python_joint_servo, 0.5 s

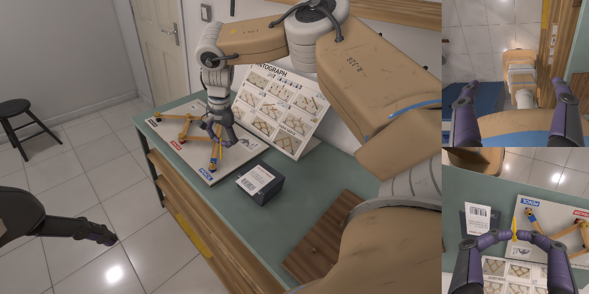R joints 108 33 -125 70 -72 20 116, 474 -385 186, 0 -3 -100, 99 17 0, 3, tips 0 -11 129, 0 8 130. L joints 127 2 -89 105 -81 36 -74, 284 48 350, -1 0 -100, 0 -100 0, 126, tips 0 75 146, 0 -74 147. Torso joints 584. Base. Head -40 42. Camera 83 -56 640, 56 -48 -67, -64 -77 0
right.servo_j([1.883, 0.582, -2.183, 1.216, -1.253, 0.357, 2.019])
right.gripper.move(0.003)
right.move_thumb(0.000, -0.011, 0.129)
right.move_index(0.000, 0.008, 0.130)
left.servo_j([2.221, 0.028, -1.560, 1.828, -1.413, 0.631, -1.284])
left.gripper.move(0.126)
left.move_thumb(0.000, 0.075, 0.146)
left.move_index(0.000, -0.074, 0.147)
torso.move(0.584)
base.move(0.000, 0.000, 0.000)
head.move(-0.699, 0.735)

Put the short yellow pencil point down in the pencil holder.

right.servo_j([1.884, 0.584, -2.182, 1.220, -1.253, 0.355, 2.021])
right.gripper.move(0.000)
right.move_thumb(0.000, -0.009, 0.128)
right.move_index(0.000, 0.003, 0.127)
left.servo_j([2.221, 0.028, -1.558, 1.831, -1.413, 0.631, -1.282])
base.move(0.046, 0.000, 0.000)
head.move(-0.698, 0.735)
